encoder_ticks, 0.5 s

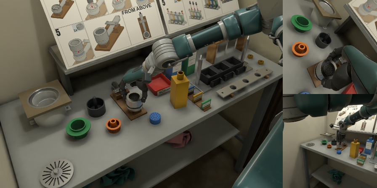R joints 104 56 -123 105 -115 36 -135, 576 -191 79, 0 1 -100, 94 33 1, 52, tips 14 13 125, 25 80 126, 6 81 126, -11 43 56, -22 41 51. Torso joints 707. Camera 84 276 680, 53 -54 -66, -73 -68 -3
3234,2688,646,3244,740,2460,510,52,14,13,125,25,80,126,6,81,126,-11,43,56,-22,41,51,707

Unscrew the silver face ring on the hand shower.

3227,2687,659,3258,691,2495,598,55,14,12,124,25,81,126,6,82,126,-11,43,56,-21,41,52,707
